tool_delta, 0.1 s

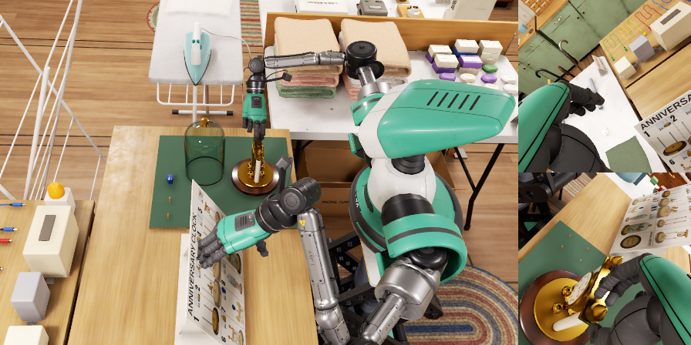R 80 1148 1240, -1 100 -1, 5 -1 -100, 28, tips 15 26 124, 24 68 125, 6 68 125, -10 40 66, -21 39 60. L 13 844 563, 0 100 0, 100 0 4, 96, tips 15 12 123, 21 -106 124, 4 -106 125, -13 -107 122, -28 -104 102. Base. Camera 1336, 5 73 68, 100 -7 0

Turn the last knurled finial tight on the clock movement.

R500500501500501444498t500501501i500498500m501498500r500500500l500499500 L500500500 B500500500
